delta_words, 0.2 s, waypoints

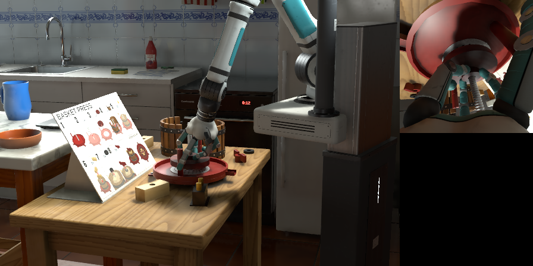R -25 501 1805, -24 94 24, -70 -34 63, 36, tips 0 0 140, 111 -36 130, 22 28 146, -31 28 147, -25 -9 108. Base. Camera 578, 0 23 97, 100 2 0

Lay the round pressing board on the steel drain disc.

R right 0 tipaway 0 open 27t500500500i501500499m513518500r488516501l500500500 B500500500
